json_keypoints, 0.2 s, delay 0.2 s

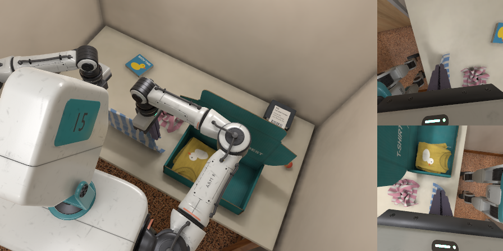R 418 -60 202, -2 -17 -99, -98 17 -1, 3. L 461 181 205, 0 0 -100, 98 -17 0, 3. Base. Camera -27 -229 1179, 47 6 -88, 32 -94 11
{"right": {"points": [420.7, -39.7, 319.9, 429.2, -61.9, 201.7, 407.0, -57.9, 201.5]}, "left": {"points": [460.5, 180.6, 325.1, 471.9, 178.9, 205.1, 449.6, 182.9, 205.1]}, "base": [0.0, 0.0, 0.000]}

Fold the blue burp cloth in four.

{"right": {"points": [379.4, -31.9, 292.1, 387.0, -54.0, 173.9, 365.3, -50.2, 173.9]}, "left": {"points": [419.6, 187.4, 297.4, 431.4, 185.7, 177.3, 407.1, 189.9, 177.4]}, "base": [0.0, 0.1, 0.000]}
